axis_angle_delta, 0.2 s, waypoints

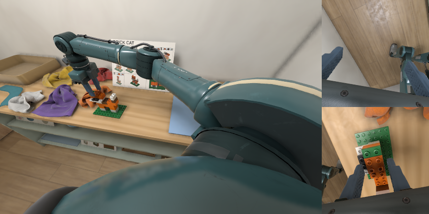R 617 -117 137, 0 -1 -100, 58 -82 1, 41. L 336 469 225, 0 0 -100, 0 -100 0, 110. Base. Head -44 46. Camera 87 -56 463, 50 -48 -72, -69 -72 0

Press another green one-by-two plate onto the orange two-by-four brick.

right position: -1.5 -2.3 1.8; rotation: 0.05 -0.11 0.99 0.3; gripper: 4.4
left position: 0.0 0.0 0.0
base: 0.0 0.0 0.0
head: 0.1 0.0
